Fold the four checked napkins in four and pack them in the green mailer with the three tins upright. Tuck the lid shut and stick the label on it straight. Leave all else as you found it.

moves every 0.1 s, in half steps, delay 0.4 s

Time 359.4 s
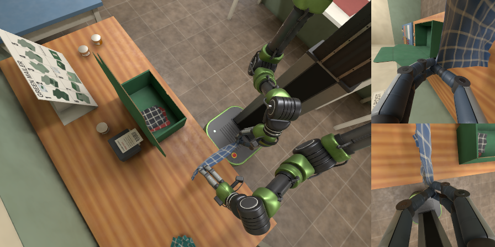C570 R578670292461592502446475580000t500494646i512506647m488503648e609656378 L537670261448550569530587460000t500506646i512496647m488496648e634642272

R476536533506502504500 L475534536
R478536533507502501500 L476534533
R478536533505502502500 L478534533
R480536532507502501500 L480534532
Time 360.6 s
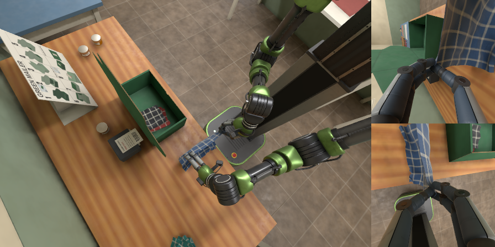C570 R566688307458590512448465578000t500494646i512506647m488503648e613657391 L525688277448550569530587460000t500506646i512496647m488496648e629641278

R480540532508502503500 L480540532
R481538529 L481536529
R483534526505500502500 L482532526
R486528522505500502500 L486528522
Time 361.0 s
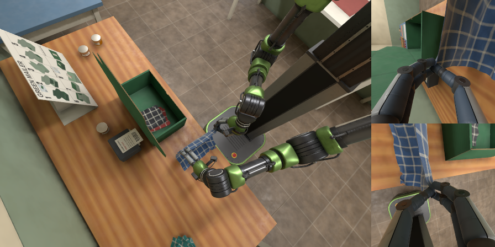C570 R562695313457589516449462577000t500494646i512506647m488503648e614656393 L521695282448550570530587460000t500506646i512496647m488496648e626639279

R490522516 L490520516
R494512512 L494512512
hold
R501500502
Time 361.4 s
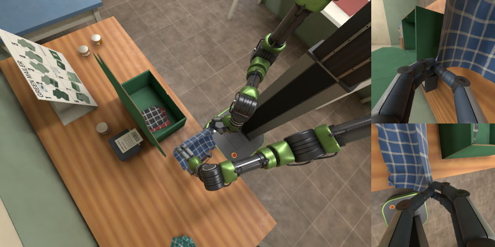C570 R559701317456588520450458576000t500494646i512506647m488503648e616656395 L518701287448550569530587460000t500506646i512496647m488496648e622637280

L503498501
hold
hold
hold
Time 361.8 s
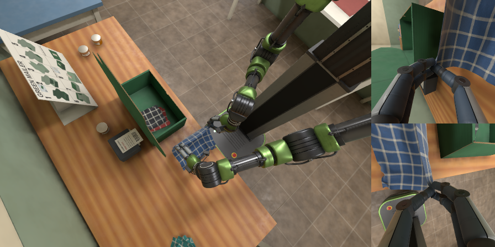C570 R558702319456587520450457576000t500494646i512506647m488503648e616656395 L517703288448550569530587460000t500506646i512496647m488496648e620636281

hold
hold
R504498498
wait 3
R505504497 L505504496
R507510492503502501500 L507510492497502499500
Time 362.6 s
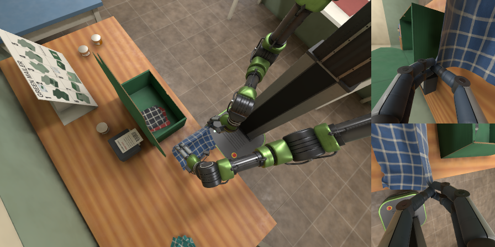C570 R558702318456587520450457576000t500494646i512506647m488503648e616656395 L517703288448550569530587460000t500506646i512496647m488496648e620636281

R510516489 L511516486
R512520483504502500500 L513518485
R516524482504500498500 L516522482497500499500
R517526479504500498500 L517524481
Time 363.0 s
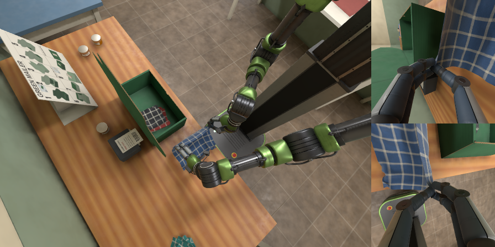C570 R558703318456587521451457576000t500494646i512506647m488503648e616656395 L517703288448550569530587460000t500506646i512496647m488496648e620636280

R517526479504500498500 L519526480496500497500
R517526479504502500500 L519526480
R518528476504502500500 L518526478496500497500
R519532475504502500500 L520528477
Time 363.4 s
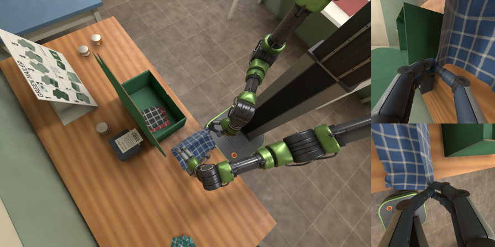C570 R560707315456587523451455575000t500494646i512506647m488503648e614656392 L519707285449551569530586459000t500506646i512496647m488496648e620635279

R520536473504500500500 L521532475496500497500
R522538472505500502500 L522534472496500497500
R523542469505500502500 L523536469496500497500
R525542468505502502500 L523534469496500497500
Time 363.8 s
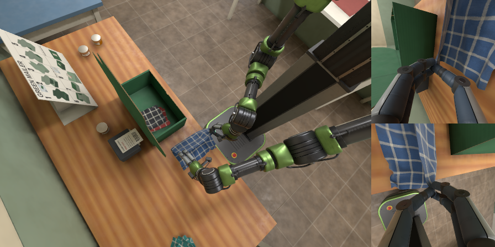C570 R563712311457586526452453574000t500494646i512506647m488503648e612657389 L522712281450553568532585457000t500506646i512496647m488496648e620635278

R523540469504502500500 L522534472496500497500
R520536473504502500500 L521530475496500497500
R518530478504500500500 L518526478
R514524482 L516520482497500499500e478468482
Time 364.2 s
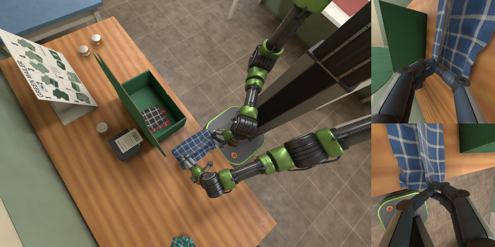C570 R566719306456585529452450572000t500494646i512506647m488503648e610657384 L525718276450555567533584456000t500506646i512496647m488496648e619633275

R511514490 L511512490497500499500e482476486
R505506496500500500500 Le490486494
hold
L503496501
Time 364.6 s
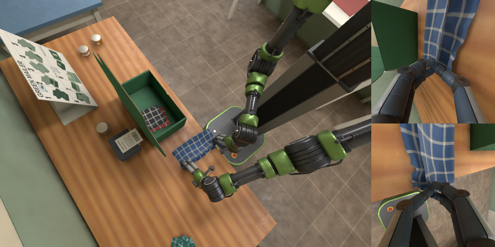C570 R569724302456584532453448571000t500494646i512506647m488503648e609656379 L528723272451556567534583455000t500506646i512496647m488496648e615628271

hold
hold
hold
hold
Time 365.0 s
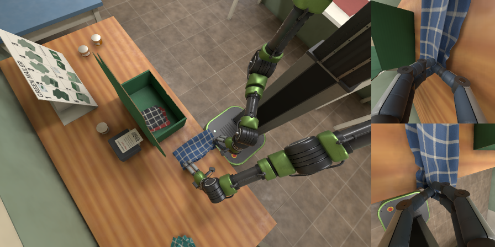C570 R569725301456584532453448571000t500494646i512506647m488503648e609656378 L529724271451557566534582454000t500506646i512496647m488496648e614627270

R503498501 L506496499
L507498497
L510498493
R502500499 L510498493
R502500499t500508496i500494497m500495497 L508498494t500493496i500504498m500507496
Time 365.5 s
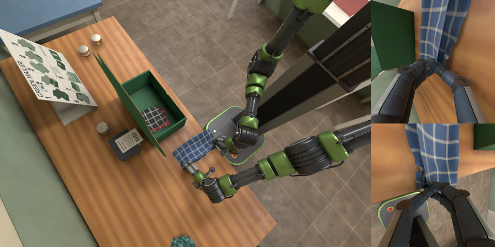C570 R569725301456584532453448571000t500494646i512506647m488503648e609656378 L528724271451557566534582454000t500506646i512496647m488496648e614627270

Rt500503498i500497498m500499498 L507498497t500497498i500501499m500502497
R502498499t500494499i500505499m500508499 Lt500507499i500493500m500493498
Rt500492499i500506499m500509499 L504496500t500508500i500492500m500493499
Rt500492499i500507499m500509499 Lt500508500i500492500m500492499
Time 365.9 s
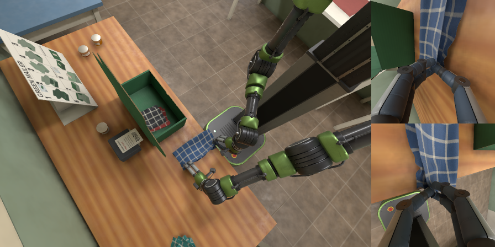C570 R569725301456584532453448571000t500494646i512506647m488503648e609656378 L530724270451557566534582454000t500506646i512496647m488495648e616628270

R503498501t500496500i500504500m500505500 Lt500504500i500496500m500496500
Rt500499500m500502500 L504496503t500501500m500499500
Rt500499500i500502500m500502500 Lt500501500i500498500m500498500
L504496503
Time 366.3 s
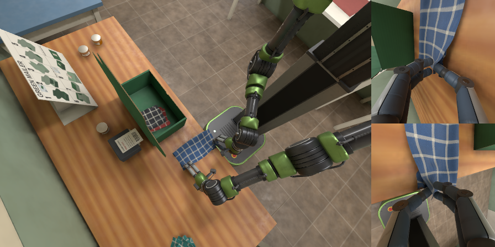C570 R570725301456584532453448571006t500488645i512511646m488510646e609656378 L530724269451557566534582454006t500512646i512489647m488489647e616628270

R502498499t500497500i500503500m500503500 Lt500503500i500496500m500497500
L504494500i500497500
R504496498t500497500i500503500m500503500 Lt500503500m500497500
R506496495 L507492497m500498500
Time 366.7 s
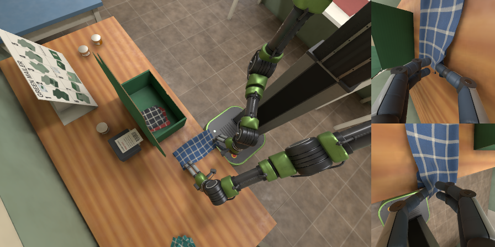C570 R570725301456584532453448571010t500486645i512513646m488513646e609656378 L530724269451557566534582454010t500514646i512487647m488487646e616629270

R511494490 L508492494i500499500
R516494482 L515492489
R522494476 L519492484
R524492471 L523490478
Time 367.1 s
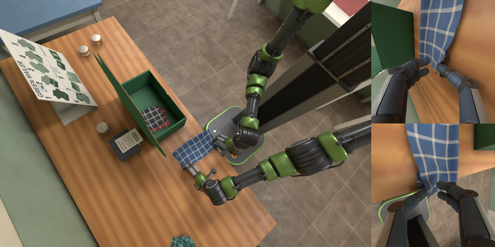C570 R570725300456584532453448571016t500483645i512516646m488516646e609656378 L530724269451557566534582454016t500517646i512484647m488484646e618630271

R526490470t500499500 L527490474t500501500i500499500m500499500
R522486476500498500500 L530486470
R521482483502496499500t500498500i500502500m500502500 L534484469499498498500t500502500i500498500m500498500
R518476491504490500500 L537476467497496499500
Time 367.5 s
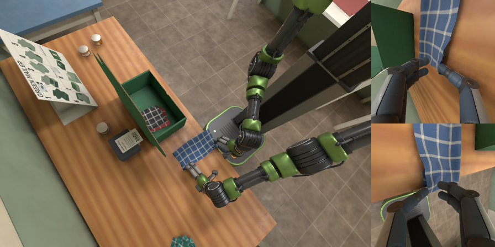C570 R573724296456584532453448571017t500482645i512517646m488517646e609656375 L533723266451557566534582454017t500518646i512483647m488483646e622634271

R516472497506484499500t500497500i500503500m500503500 L543472469495494498500t500503500i500497500m500497500
R517468503506476499500 L545464468494492496500t500502500m500498500
R517466508508470498500t500497500i500503500m500503500 L548460466493490494500t500503500i500497500m500497500
R516468510511466499500 L547458464492488493500
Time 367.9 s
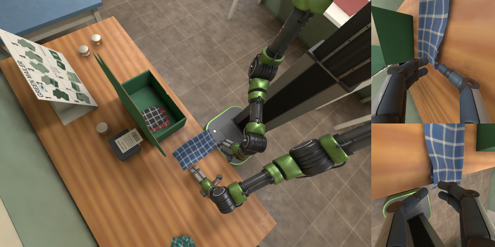C570 R576721293455584532451447570020t500481645i512518646m488518646e608656372 L538720261451558565535582454020t500519646i512482647m488482647e628638271

R515472513511464499500t500497500i500503500m500503500 L546458461491484491500t500503500i500497500m500497500
R512480516512462501500 L545458459491480491500
R508486521512460501500t500497500i500503500m500503500 L544456457493474490500t500503500i500497500m500497500
R504490527512458503500 L546456456493468490500
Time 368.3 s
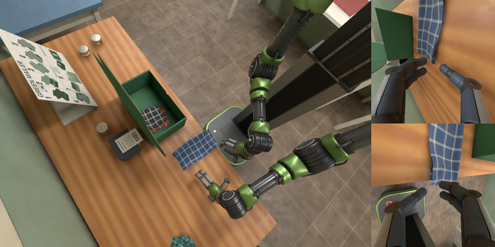C570 R579716293451582528441445559026t500478645i512521646m488521646e609656373 L545714255449562560540579453026t500522646i512479647m488479647e638645274

R501490530511458504500t500497500i500503500m500503500 L545456454493464490500t500503500i500497500m500497500
R498492534512458506500 L543458455493462490500
R496492533512460506500t500497500i500504500m500504500 L540462459493464490500t500503500i500497500m500497500
R496494529511464504500m500503500 L535466466493468490500
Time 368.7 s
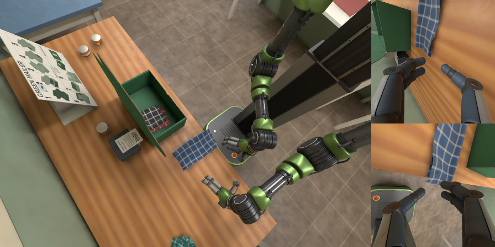C570 R580713296445580522430441540032t500475645i512524646m488524646e610656377 L552708247445567550551574456032t500525646i512476647m488476647e645648276

R496496524508472503500 L527472472494474492500m500498500
R499498516505482502500 L518482482496482495500
R500498509
hold
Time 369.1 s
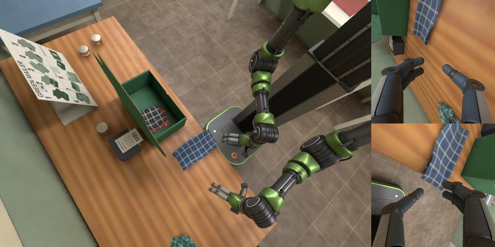C570 R579712301438578513425437519038t500472645i512527646m488527646e611657383 L559701239440572535563569464038t500528646i512473647m488473647e650651278

hold
hold
R499506507499492507500t500499500i500501500m500501500
R500512513500484513500t500498500i500502500m500502500
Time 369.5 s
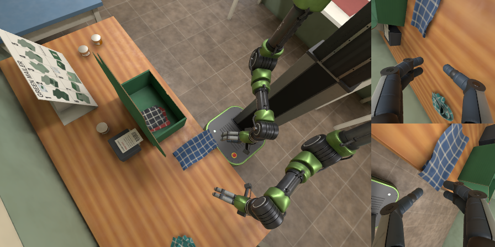C570 R579712303437577510424436511040t500471645i512528646m488528646e611657385 L561699237439574528567567468039t500529646i512473647m488472647e652651279

R499520521498476519500
R499522525498472523500t500497500i500502500m500502500
R498526528497468526500t500498500
R498528528498466528500t500498500i500502500m500502500
R496530529497466530500
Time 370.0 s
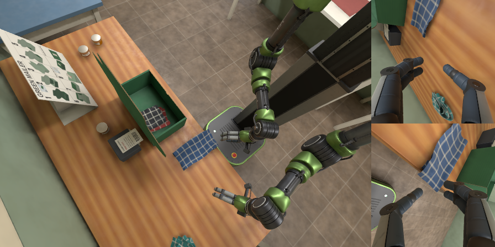C570 R579713304432573505427432506043t500470645i512529646m488529646e611657389 L561699237439574529567567468039t500529646i512473647m488472647e652651279

R496530529497464530500t500498500i500502500m500503500
R495532527496466529500i500502500m500502500
R494532525498466528500 L501498502
R493534523495470527500
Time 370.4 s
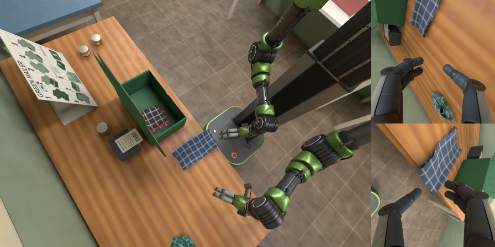C570 R578718308422562490438421495046t500468645i512531646m488531646e611656398 L561699237439574529567567468039t500529646i512473647m488472647e652651279

R491536522491472528500
R489536519487474528500
R489538519487476528500
R490536516488478526500
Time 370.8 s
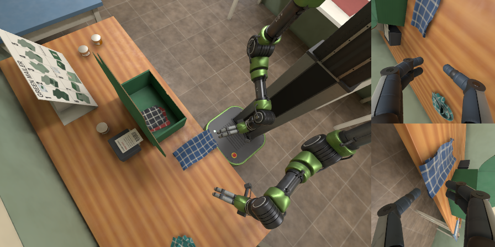C570 R576723312416548474454412486049t500466645i512533646m488533646e610655406 L561699237439574528567567468039t500529646i512473647m488472647e652651279

R492534515489480523500
R490528511492484520500
R491522509493488514500
R490514502495492509500
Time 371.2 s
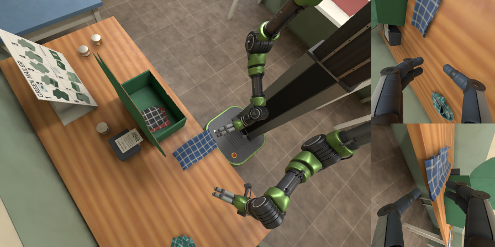C570 R574729314415532459471405487049t500466645i512533646m488533646e608653410 L561699237439574528567567468039t500529646i512473647m488472647e652651279

R488508499
R484504494
R482502491
R480500490
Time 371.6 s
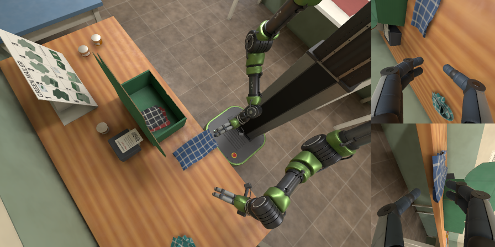C570 R573733315416522451481402489049t500466645i512533646m488533646e608653411 L561699237439574528567567468039t500529646i512473647m488472647e652651279

R479500488
R479500488
R481502489
R484502490
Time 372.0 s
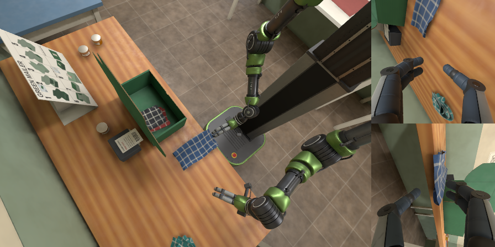C570 R570733314416521450482402489049t500466645i512533646m488533646e610654410 L561699237439574528567567468039t500529646i512473647m488472647e652651279

R487500491
hold
R496498497
hold
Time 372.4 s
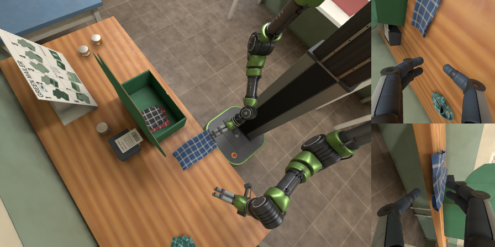C570 R566734312416521450482402489049t500466645i512533646m488533646e612654408 L561699237439574528567567468039t500529646i512473647m488472647e652651279

hold
hold
Rt500502500i500499500m500499500
R501496502t500505500i500496500m500496500
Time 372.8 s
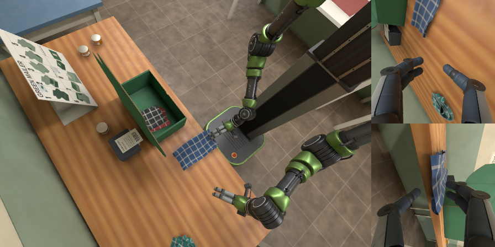C570 R565734311416521450482402489049t500466645i512533646m488533646e612654407 L561699237439574528567567468039t500529646i512473647m488472647e652651279

Rt500501500i500500501m500499500
R501496502t500504500i500497500m500497500
R503496501t500503500i500497500m500497500
R503494501t500502500i500498500m500498500
Rt500505499i500495499m500496499
R501496502t500505500i500495500m500495500
R501496502
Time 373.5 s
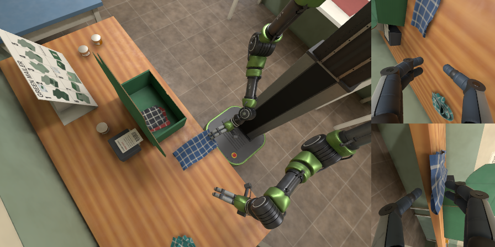C570 R565733311416521450482402489044t500470645i512531647m488530646e612654407 L561699237439574528567567468039t500529646i512473647m488472647e652651279

Rt500504501i500496501m500496501
R501494502t500504500i500496500m500496500
Rt500505500i500495500m500495500
R501494502t500504500i500494500m500495500
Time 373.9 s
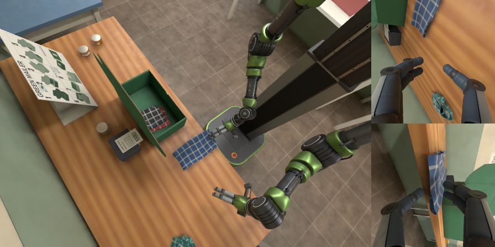C570 R565733311416521450482402489034t500475645i512526646m488526646e612654408 L561699237439574528567567468039t500529646i512473647m488472647e652651279

Rt500505500i500495500m500495500
R501496502i500495500m500495500
R501496502t500502499i500498499m500498499
R501496502t500505498i500495499m500496499
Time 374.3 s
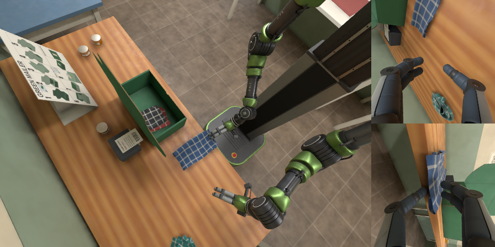C570 R565732311416521450482402489024t500480645i512521647m488521647e612654408 L561699237439574528567567468039t500529646i512473647m488472647e652651279

R501496502t500504500i500495500m500495500
R501496502m500496501
R501496502t500502501i500496500m500496500
R501494502t500504500i500495500m500495500
